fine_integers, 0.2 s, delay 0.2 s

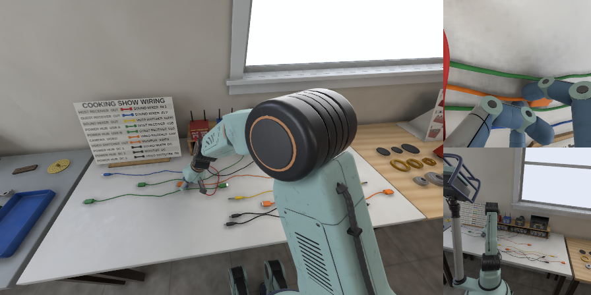R 436 299 -1, 8 38 -92, 17 90 39, 22, tips 0 28 100, 12 7 132, -12 8 132. Base. Head -8 45. Camera 61 199 596, 70 -10 -71, -14 -99 0
43583,29903,-97,2753,30260,6175,2155,0,2771,10003,1218,724,13232,-1225,766,13246,0,0,0,-1394,7863

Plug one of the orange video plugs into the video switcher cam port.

43618,30812,61,2748,30254,6183,2122,0,2723,9931,1295,752,13213,-1281,828,13277,6,0,0,-1394,7878
